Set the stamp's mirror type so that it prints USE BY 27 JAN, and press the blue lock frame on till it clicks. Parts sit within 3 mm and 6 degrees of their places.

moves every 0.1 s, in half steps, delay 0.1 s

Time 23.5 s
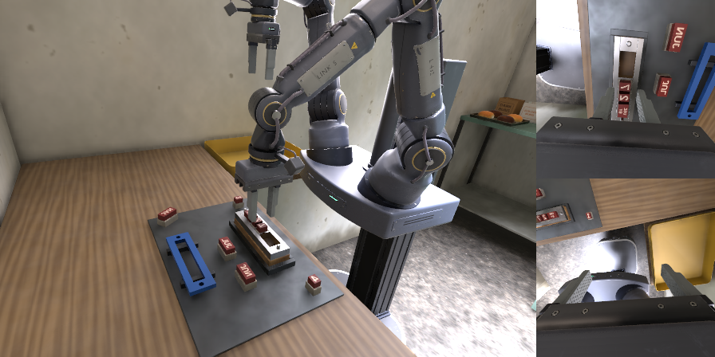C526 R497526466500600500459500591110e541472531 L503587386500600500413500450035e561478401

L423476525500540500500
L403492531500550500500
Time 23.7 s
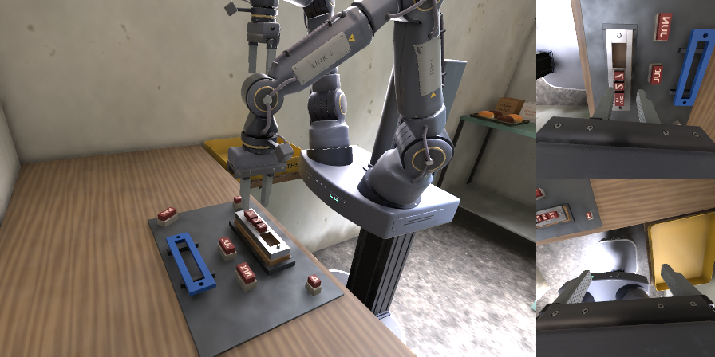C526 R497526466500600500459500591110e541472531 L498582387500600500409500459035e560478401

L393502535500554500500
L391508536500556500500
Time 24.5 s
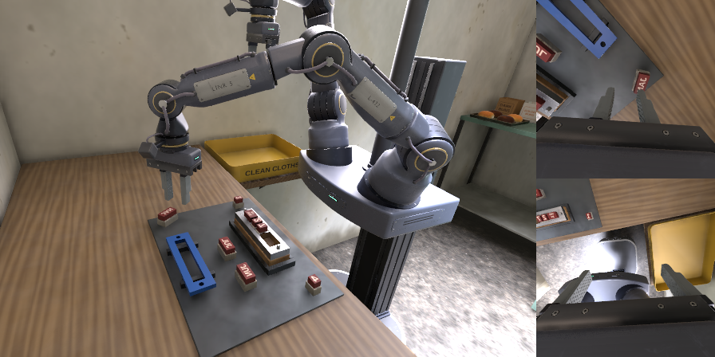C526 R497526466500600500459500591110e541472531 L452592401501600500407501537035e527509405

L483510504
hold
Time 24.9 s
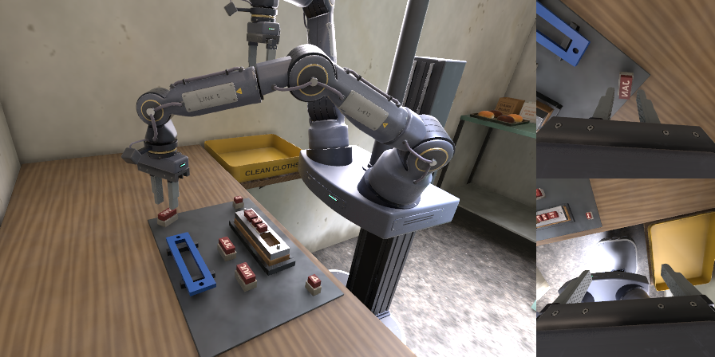C526 R497526466500600500459500591110e541472531 L447596403500600500411500545035e523516406

hold
hold
L503510499
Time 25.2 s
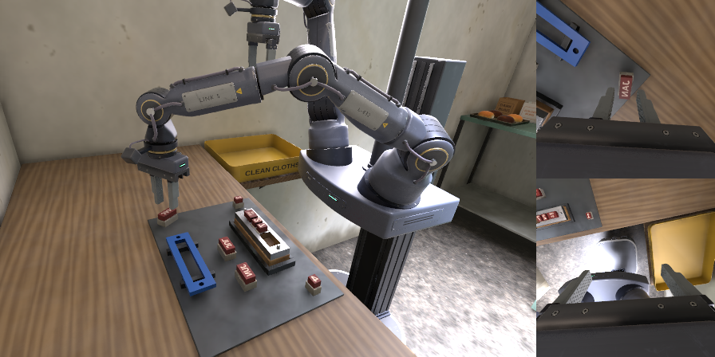C526 R497526466500600500459500591110e541472531 L447596403500600500411500545035e523516406

L503522499500502500500
L503528499
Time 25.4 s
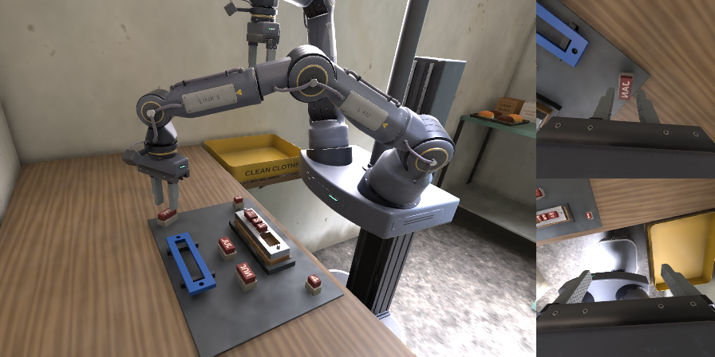C526 R497526466500600500459500591110e541472531 L447598403500600500411500545035e523516406

L503526499500500500465
L503518499
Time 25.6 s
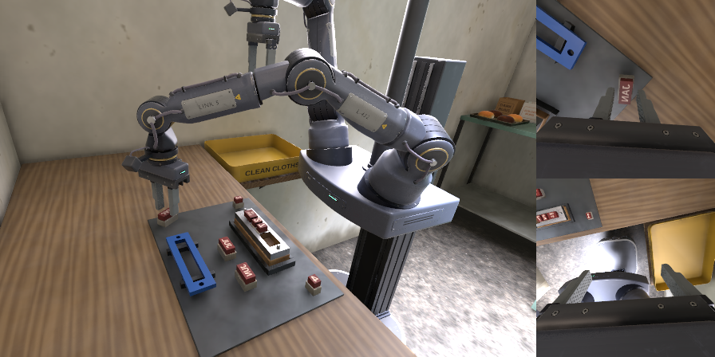C526 R497526466500600500459500591110e541472531 L447601403500600500411500546035e522517406

L503508499
hold
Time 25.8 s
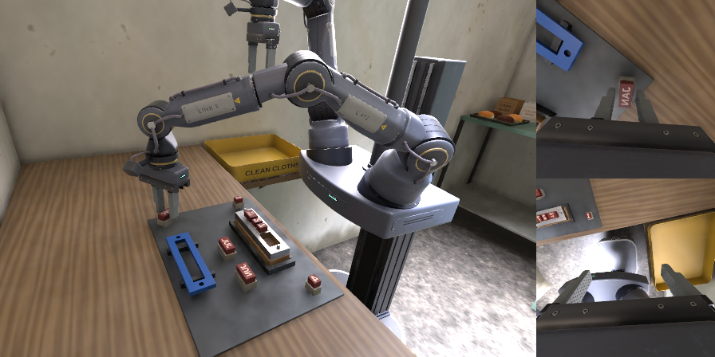C526 R497526466500600500459500591110e541472531 L447603403500600500411500545025e521518406

hold
hold
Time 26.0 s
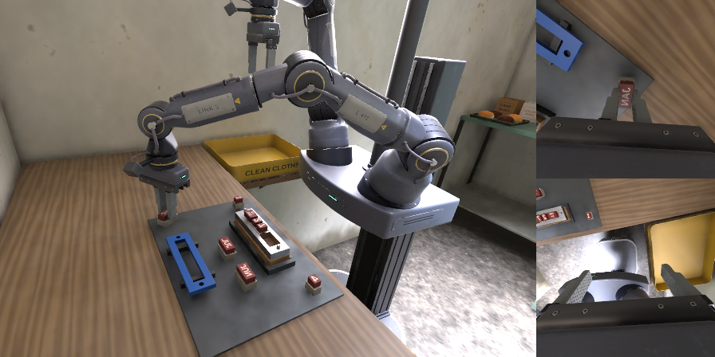C526 R497526466500600500459500591110e541472531 L447603403500600500411500545019e521518406

L504490498499504502500
L509478496499508502500
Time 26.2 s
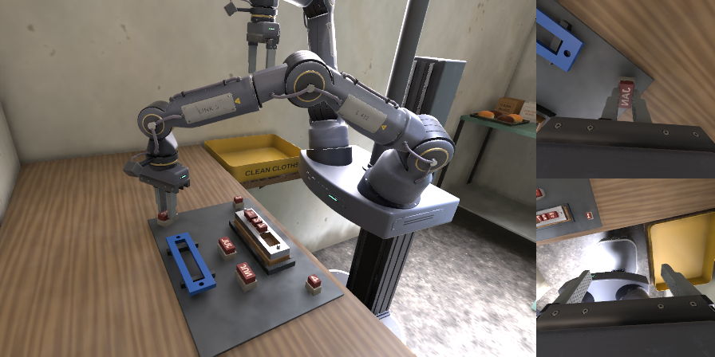C526 R497526466500600500459500591110e541472531 L447603403500600500411500546019e521518406

L527460491500524500500
L549448481501546498500
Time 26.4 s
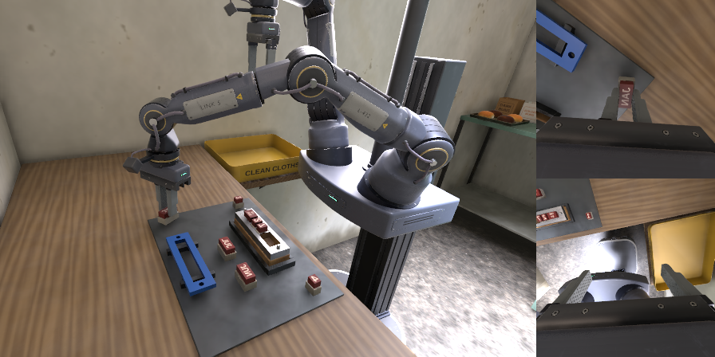C526 R497526466500600500459500591110e541472531 L449600402500600499414500550019e522516406

L573442470500568500500
L589444463500586500500
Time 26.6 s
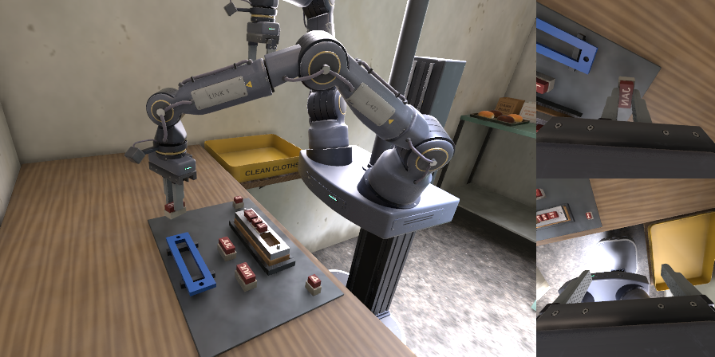C526 R497526466501600500459500591110e541472531 L455594399500600500426500568019e527509403

L598452460501596498500
L604462458501600498500
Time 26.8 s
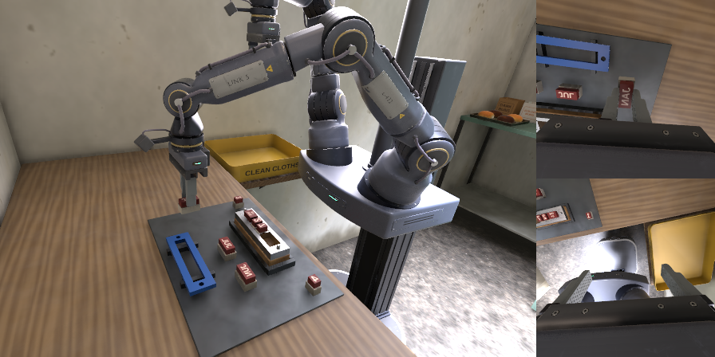C526 R497526466500600500459500591110e541472531 L465588395499600500453500588019e535500398

L606476458501604498500
L604490458500602500500
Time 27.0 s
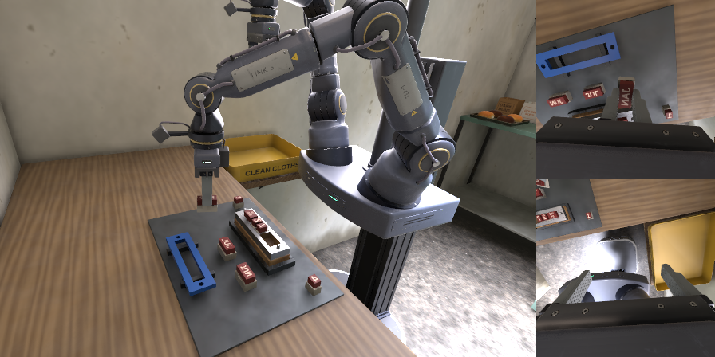C526 R497526466501600500459500591110e541472531 L476584391499600500490500599019e545492391

L605498457498604499500
L601498459498600499500
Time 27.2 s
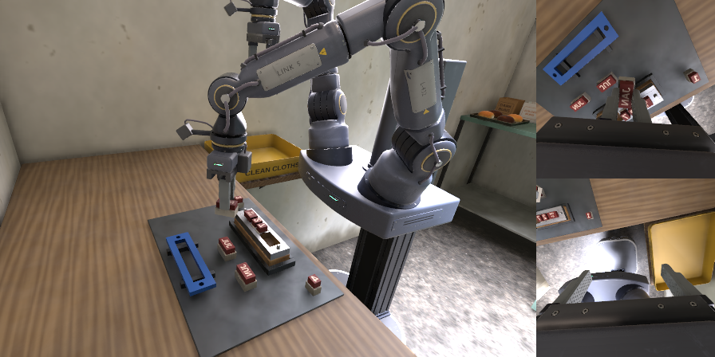C526 R497526466501600500459500591110e541472531 L488584386499600500529500596019e554488385

L590498464501590498500
L581500468501580498500
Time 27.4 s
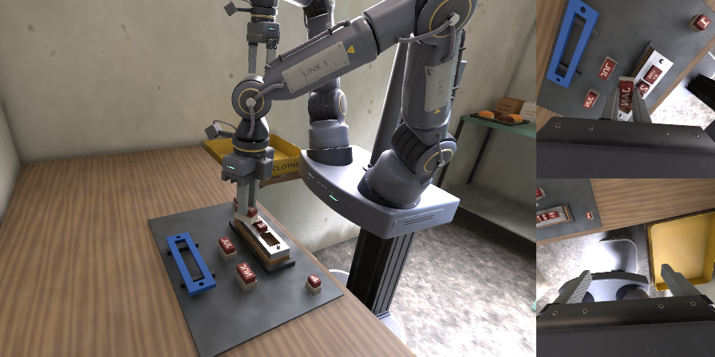C526 R497526466501600500459500591110e541472531 L498584382499600500562500578019e563485381

L555508480500556500500
L533514488500532500500
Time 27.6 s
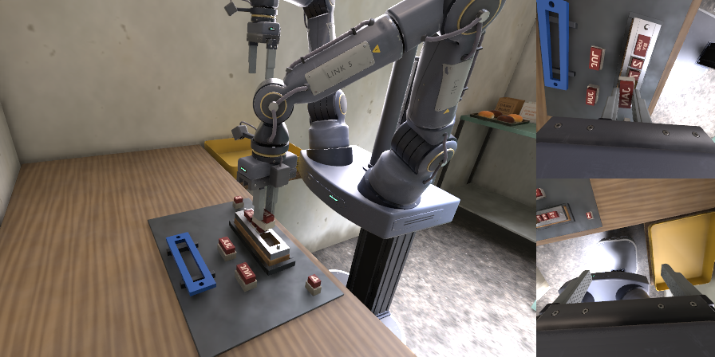C526 R497526466500600500459500591110e541472531 L506584378500600500581500559019e571483378

L515520495498516499500
L506524499
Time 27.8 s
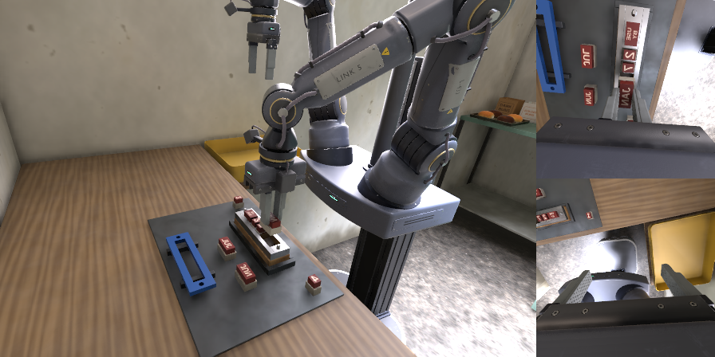C526 R497526466500600500459500591110e541472531 L509586377500600500586500551019e574483377

L502520501500500500500
L502512501
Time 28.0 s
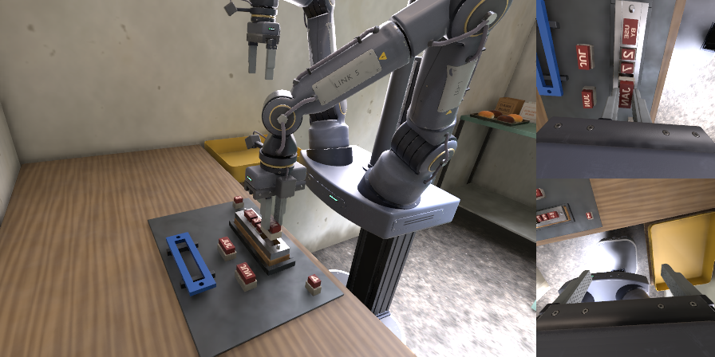C526 R497526466500600500459500591110e541472531 L509589377500600500587500550019e572484376

L502504501
hold
